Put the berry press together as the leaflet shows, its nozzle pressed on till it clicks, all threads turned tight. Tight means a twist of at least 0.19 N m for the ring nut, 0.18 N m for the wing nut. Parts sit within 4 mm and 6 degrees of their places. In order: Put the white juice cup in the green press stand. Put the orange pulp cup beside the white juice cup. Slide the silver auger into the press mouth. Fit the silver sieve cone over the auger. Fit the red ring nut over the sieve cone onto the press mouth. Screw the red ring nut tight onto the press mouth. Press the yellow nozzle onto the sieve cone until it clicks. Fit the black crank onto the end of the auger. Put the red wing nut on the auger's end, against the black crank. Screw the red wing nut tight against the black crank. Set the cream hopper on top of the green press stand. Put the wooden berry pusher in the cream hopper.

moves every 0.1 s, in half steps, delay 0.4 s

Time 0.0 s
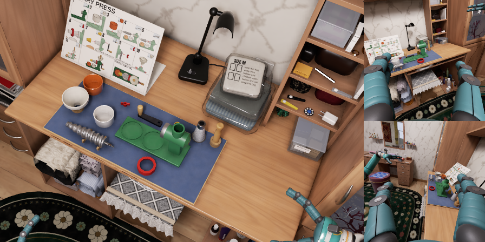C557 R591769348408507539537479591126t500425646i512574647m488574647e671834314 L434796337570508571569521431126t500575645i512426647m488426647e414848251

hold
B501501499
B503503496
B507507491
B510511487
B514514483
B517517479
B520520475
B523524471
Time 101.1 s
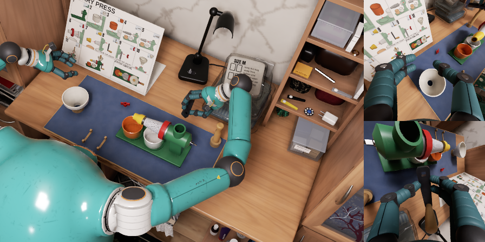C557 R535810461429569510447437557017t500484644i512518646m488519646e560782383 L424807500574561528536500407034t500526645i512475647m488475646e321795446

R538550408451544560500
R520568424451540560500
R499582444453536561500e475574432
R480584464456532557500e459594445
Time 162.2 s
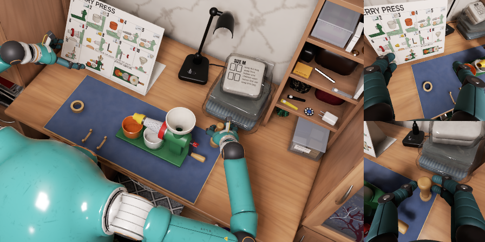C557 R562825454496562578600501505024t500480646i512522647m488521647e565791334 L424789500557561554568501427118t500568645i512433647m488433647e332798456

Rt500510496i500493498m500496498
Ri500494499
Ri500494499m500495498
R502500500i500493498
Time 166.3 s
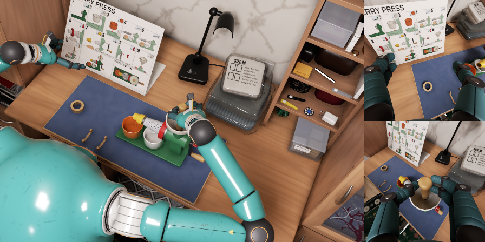C557 R523781442482563576597498525020t500482646i512521646m488518647e569766335 L424789500557561554568501427118t500568645i512433647m488433647e332798456

R500512500
R500504500
hold
hold
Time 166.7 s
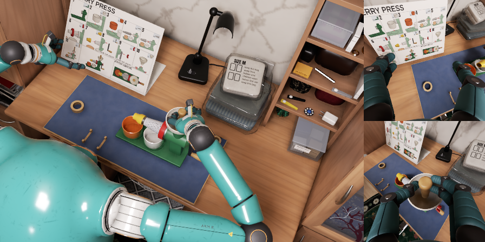C557 R523789441482563576597498525020t500482646i512521646m488518647e569770334 L424789500557561554568501427118t500568645i512433647m488433647e332798456

Rt500504499i500496499m500497499
R500498498t500499500i500499500m500499500
Rt500498500i500502500m500502500
Rt500498500i500503500m500503500
Rt500497500i500504500m500505500
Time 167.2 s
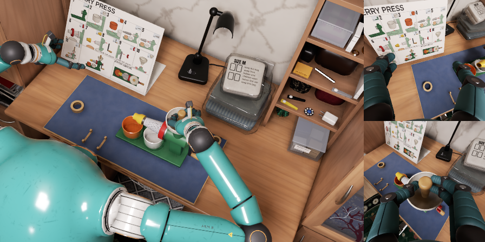C557 R523789441482563576597498525021t500482646i512521646m488518647e569770334 L424789500557561554568501427118t500568645i512433647m488433647e332798456

R500498498t500491500i500508500m500508500
R502488490t500490500i500508500m500509500
R505474479i500505500
R508462467
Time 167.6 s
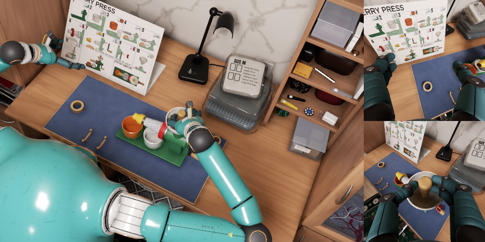C557 R523789441482563576597498525028t500478646i512524646m488521647e569770333 L424789500557561554568501427118t500568645i512433647m488433647e332798456

R511460460m500502500
R523480456499496504500
R538504453499494506500
R550524452501498504500
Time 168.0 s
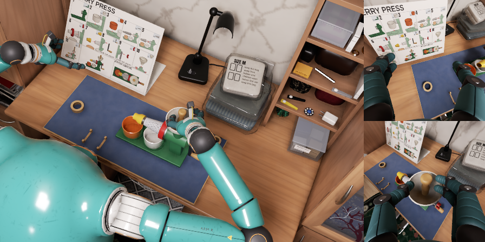C557 R524784437482563576597498525043t500469646i512530647m488529647e568765328 L424789500557561554568501427118t500568645i512433647m488433647e332798456

R552536455
R538534462500502500500
R523524472500502500500
R511512486
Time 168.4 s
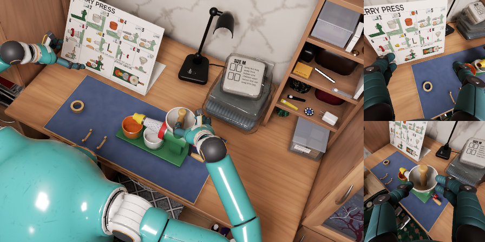C557 R531783427478562575596501527044t500469646i512530647m488530647e564777318 L424789500557561554568501427118t500568645i512433647m488433647e332798456

hold
hold
hold
hold
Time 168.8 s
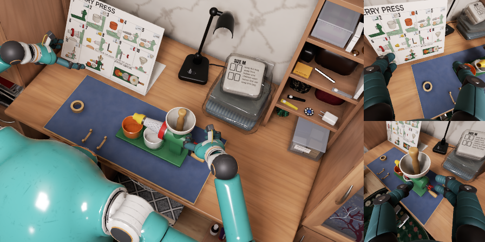C557 R537789421479562576596501526044t500469646i512530647m488530647e559788311 L424789500557561554568501427118t500568645i512433647m488433647e332798456

hold
hold
hold
hold
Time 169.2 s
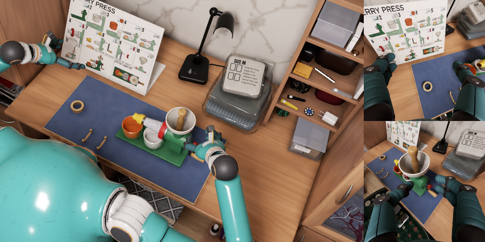C557 R537789421479562576596501526044t500469646i512530647m488530647e559787311 L424789500557561554568501427118t500568645i512433647m488433647e332798456

hold
hold
hold
hold
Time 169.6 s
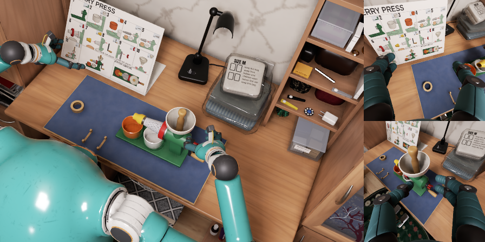C557 R537789421479562576596501526044t500469646i512530647m488530647e559787311 L424789500557561554568501427118t500568645i512433647m488433647e332798456

done
